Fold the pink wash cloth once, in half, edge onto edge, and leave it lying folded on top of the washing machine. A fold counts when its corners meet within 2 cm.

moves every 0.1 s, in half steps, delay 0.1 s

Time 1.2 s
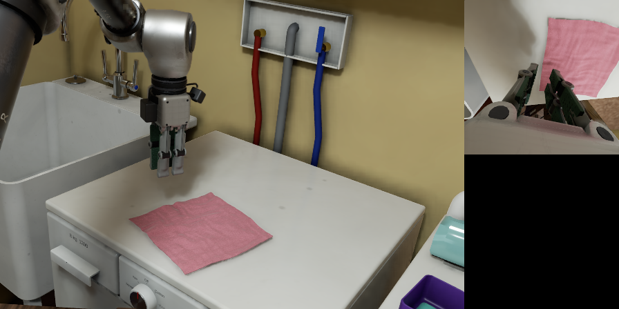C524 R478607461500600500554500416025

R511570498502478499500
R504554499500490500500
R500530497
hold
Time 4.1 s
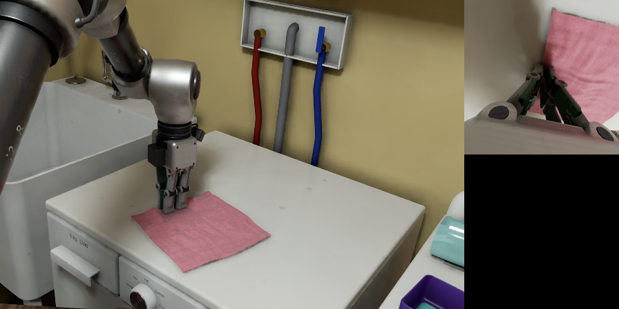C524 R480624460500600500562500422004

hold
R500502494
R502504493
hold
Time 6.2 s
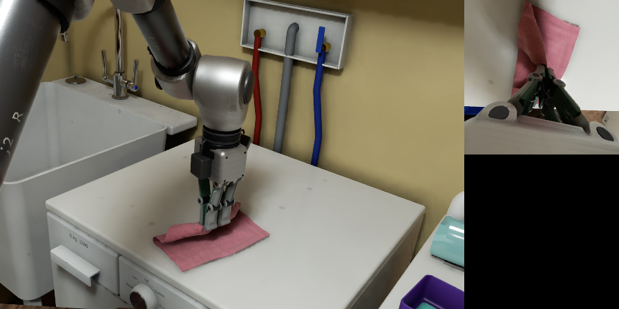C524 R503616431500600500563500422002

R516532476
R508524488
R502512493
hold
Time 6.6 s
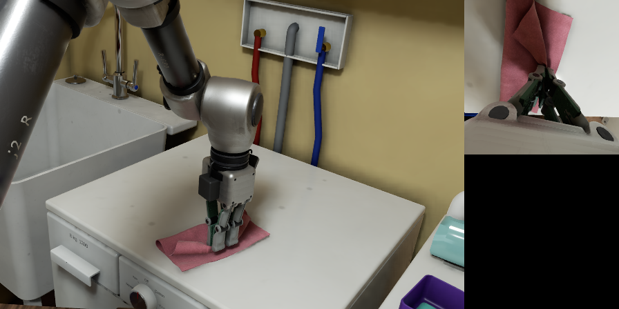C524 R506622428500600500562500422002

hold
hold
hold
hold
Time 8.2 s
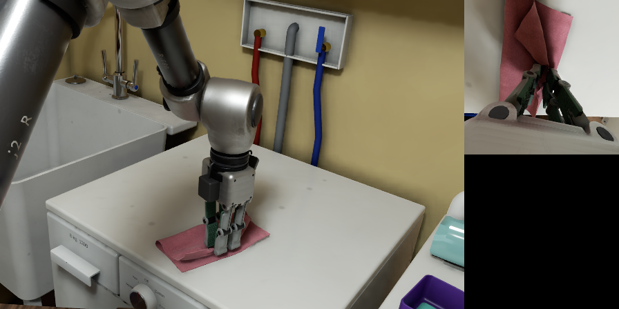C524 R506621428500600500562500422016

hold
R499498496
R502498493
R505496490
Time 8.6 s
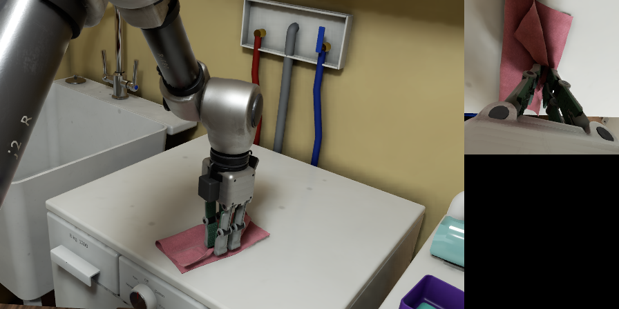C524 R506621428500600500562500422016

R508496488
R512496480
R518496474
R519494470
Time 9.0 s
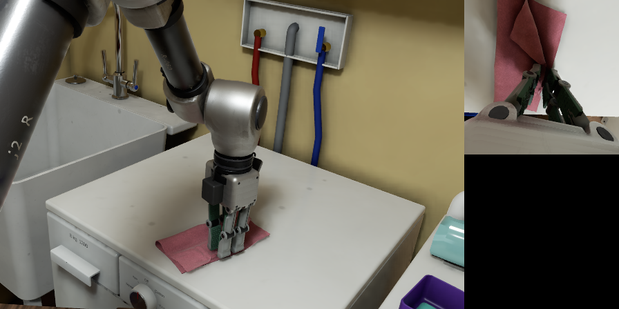C524 R508621425500600500562500422016

R521488472500500500506
R518474474
R514460480500500500540
R510440484
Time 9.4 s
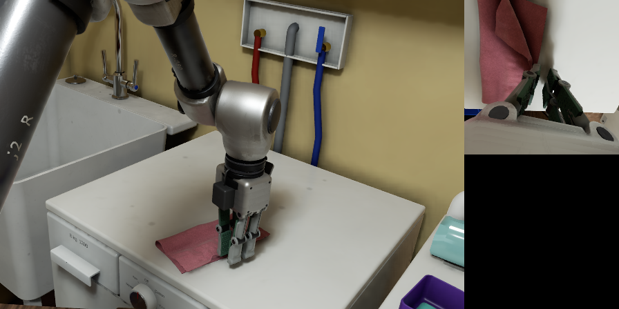C524 R512618420500600500563500422021

R507426489500500500540
R502416493500500500534
R499420496499500498540
R499430498499500498531
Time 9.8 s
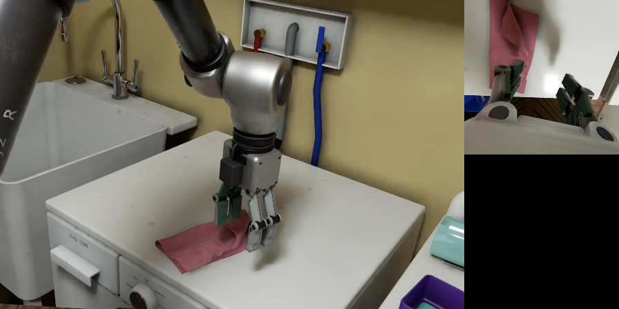C524 R514604418500600500562501422092

R497450500
R499472498
hold
hold
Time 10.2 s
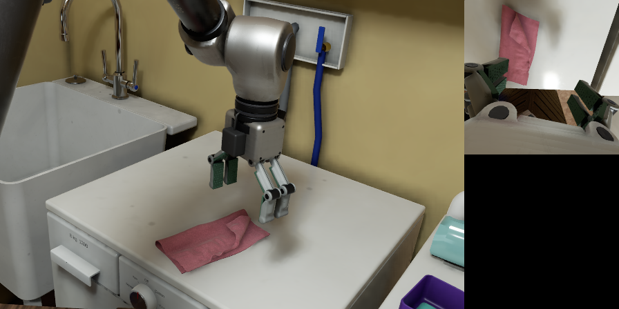C524 R514595418500600500562500422112

hold
hold
R492506512500492500478
R485514526500484500460
R478522542500474500460
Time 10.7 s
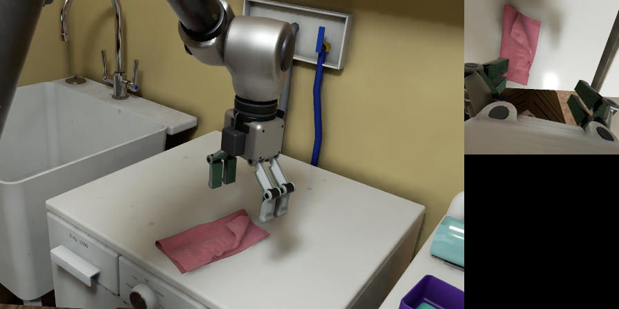C524 R512597421500600499568500427112

R476526552502466499460
R473530560503462500500
R471530564501460502460
R472534563500460500460
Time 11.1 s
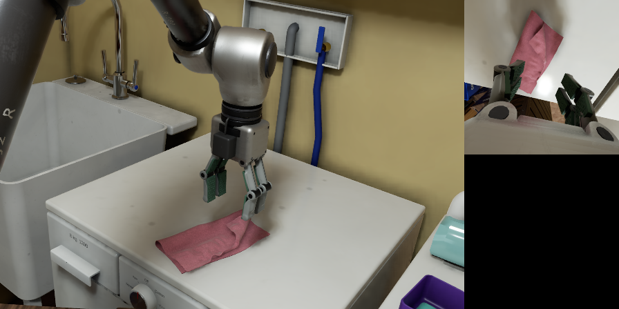C524 R508603432500600500583500445072

R473540557500462500460
R478548545503464500460
R483552533503466500468
R490548519503476500500
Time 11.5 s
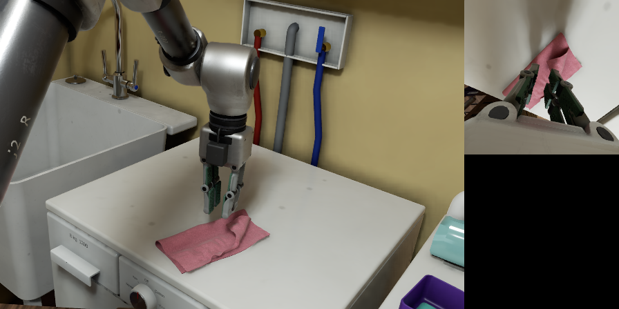C524 R503613443500600500595500468010

R494540508500488500500
R497522500
R499506498502498499500
hold
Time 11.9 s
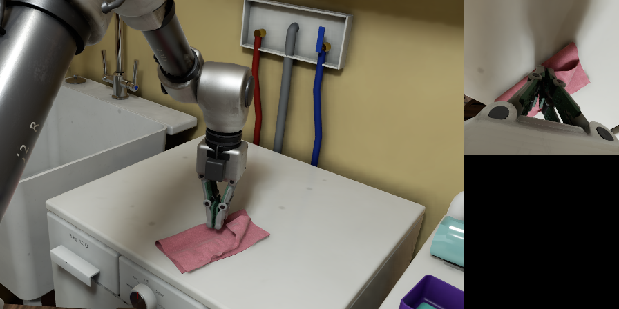C524 R503619444500600500597500474003

hold
R500498497
R505502496
R509504495
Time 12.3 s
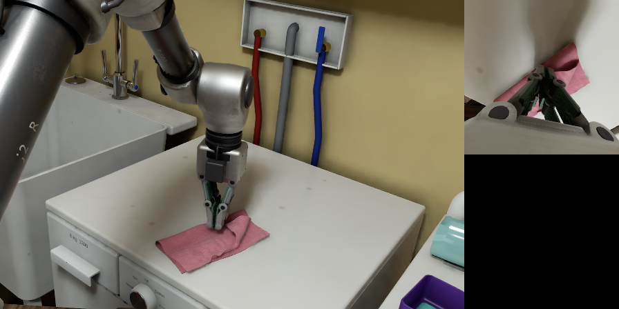C524 R503620444500600500597500474003

R516504494
R522504492
R526504491
R532502488
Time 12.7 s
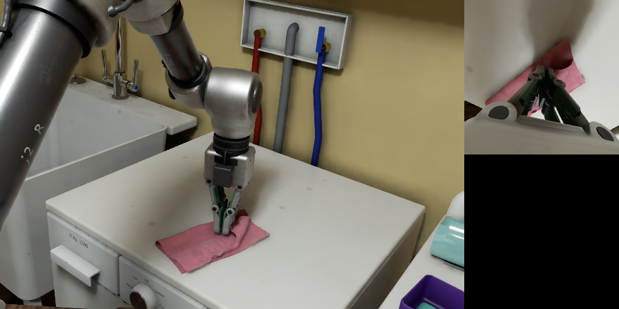C524 R508621443500600500597500474003

R536498487
R541496486500500500500
R544496486
R546494487
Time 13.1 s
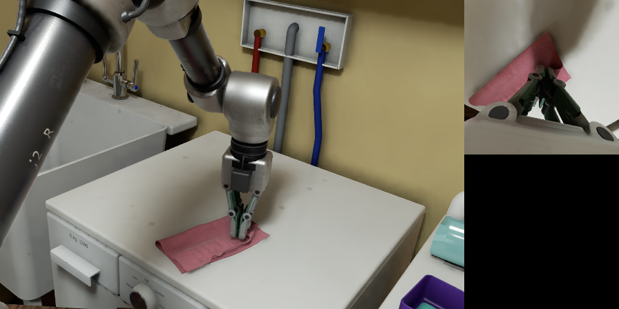C524 R516622440500600500597500474003

R546494487
R546492487
R548492485
R545488485
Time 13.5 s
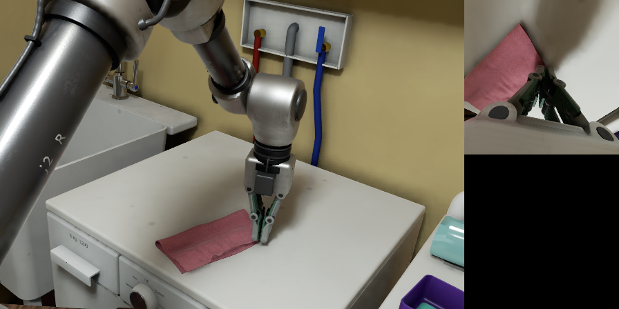C524 R526621438500600500597500474003

R541484486500500500514
R533472490
R529460491500500500540
R519444494502500499540
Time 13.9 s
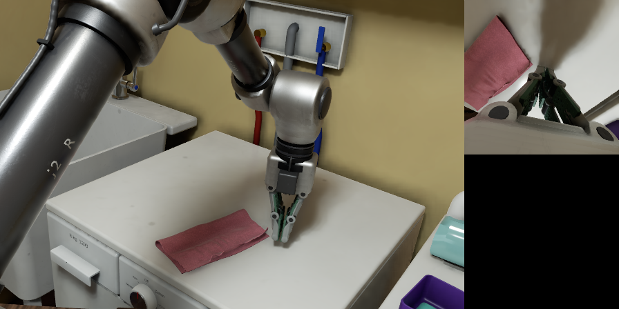C524 R535615436499600500597501474029

R512434495500500497540
R505428496499500498540
R503428497500500500540
R500440497500500500540
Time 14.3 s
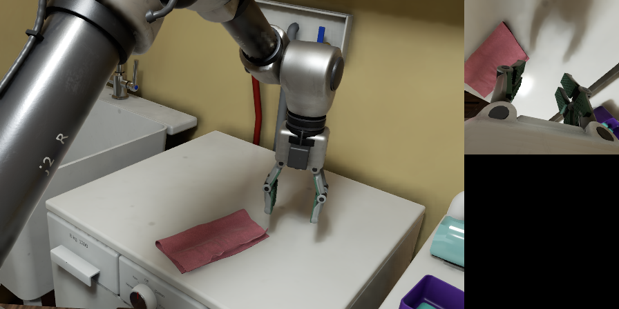C524 R536603435500600500597500474092

R499454498500500500520
R496474498
hold
hold
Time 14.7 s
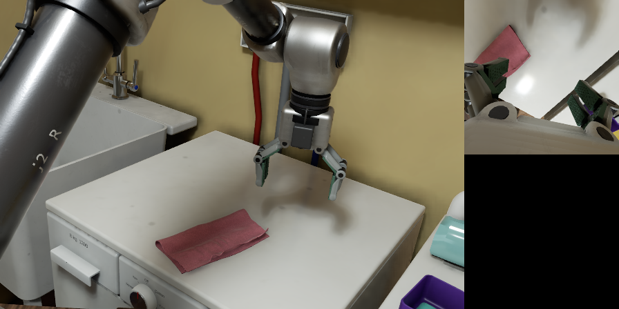C524 R536597435500600500597500474112

R499498498
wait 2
R487506503500508500472
R472518511500516500460
R455530518500524500460
R443538523500530500460
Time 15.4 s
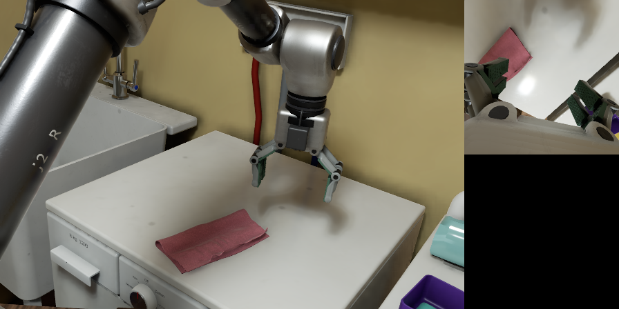C524 R533600437500600500594500467112

R436546526500534500500
R440552525500536500460
R453556519502536499460
R466560513502532499460
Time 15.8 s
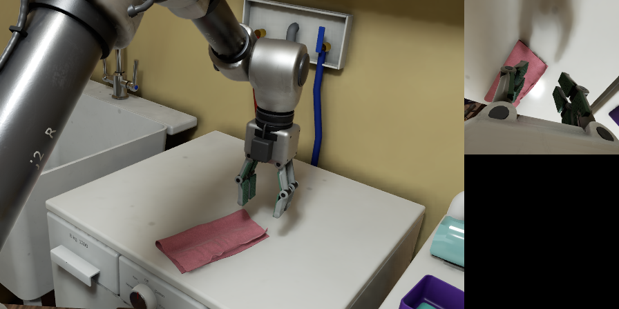C524 R521610442500600499584500445057

R481554506501522502460
R491540502501512502483
R496520498
hold
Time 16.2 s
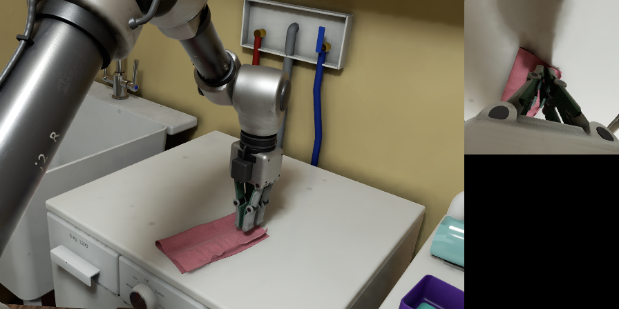C524 R518621444500600500575500434004

R499496498
hold
hold
hold
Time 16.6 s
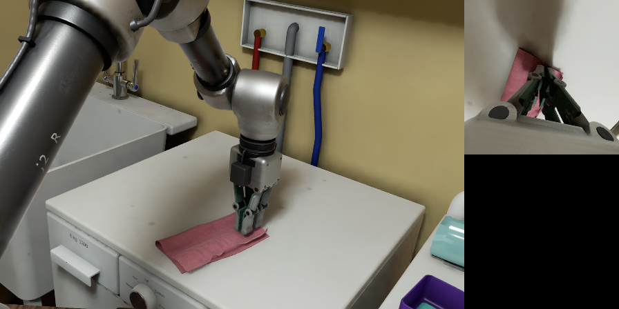C524 R518621444500600500575500434004

R502498493
R508500488
R517500483
R520498480
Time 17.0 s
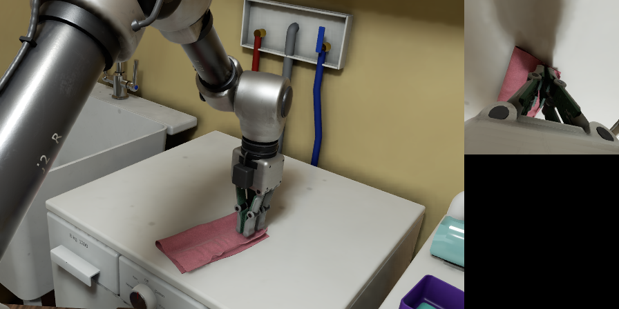C524 R520622442500600500575500434004

R520498480
R517498480
R511500485
R506502492
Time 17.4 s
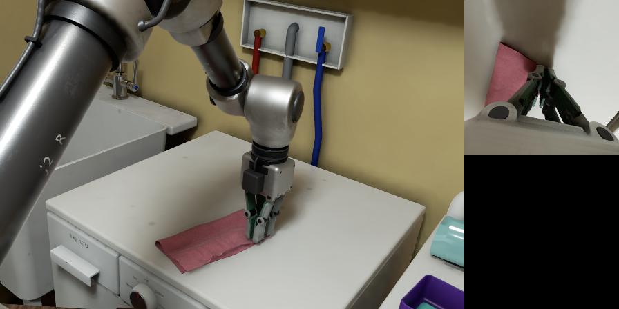C524 R523622439500600500575500434004

R502502496
hold
hold
hold
hold
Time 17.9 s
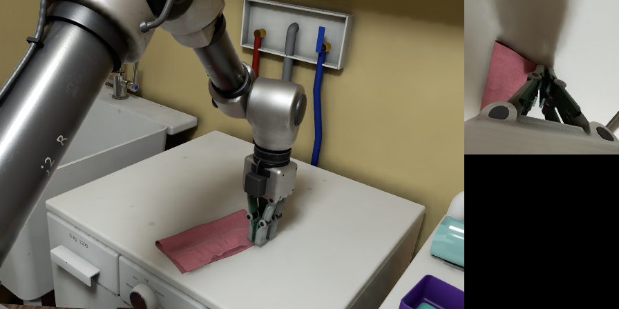C524 R524623438500600500575500434004

hold
R499492498
R500486497
R500470497
R500456497500500500540
R500436497
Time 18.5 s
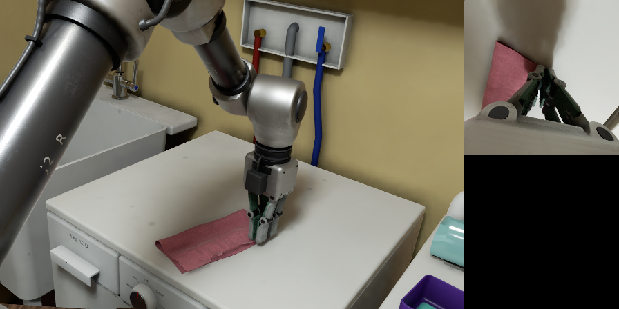C524 R524619438500600500575500434004

R500424494500500500540
R502418496500500500540
R502424496500500500540
R500438497500500500540
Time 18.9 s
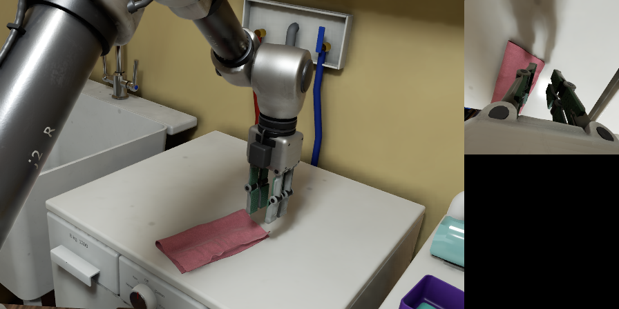C524 R525605438500600500575500434044

R499452498500500500540
R499474498500500500540
R499488498500500500540
R497496497500500500525
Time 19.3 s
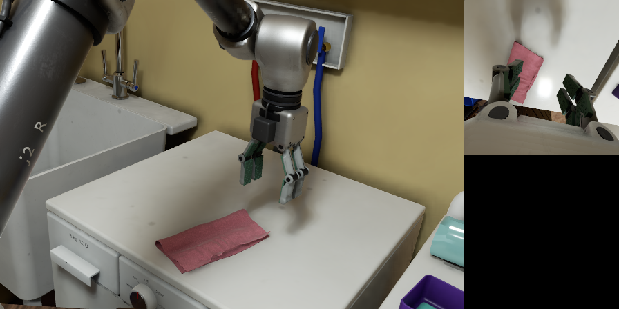C524 R525597437500600500575500434090

hold
hold
hold
hold
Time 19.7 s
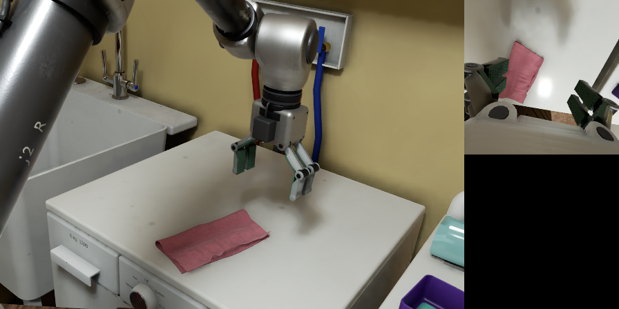C524 R525597437500600500575500434112

hold
hold
hold
hold
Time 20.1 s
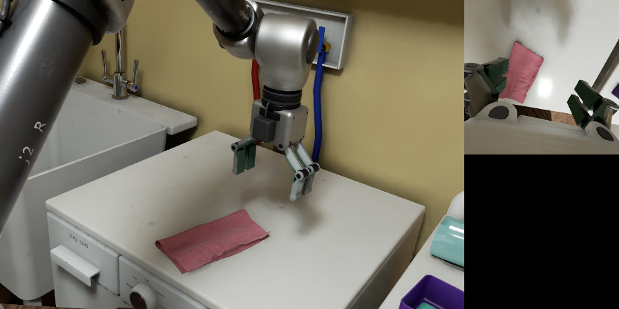C524 R525597437500600500575500434112

hold
hold
hold
hold
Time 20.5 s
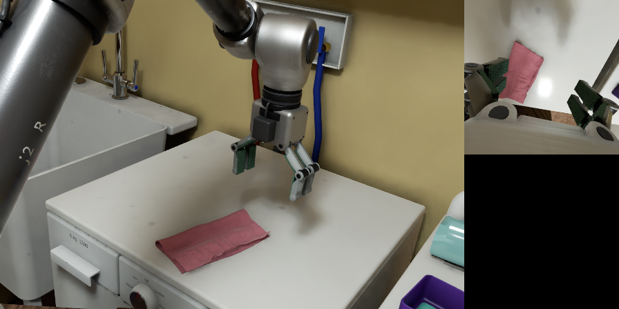C524 R525597437500600500575500434112

done
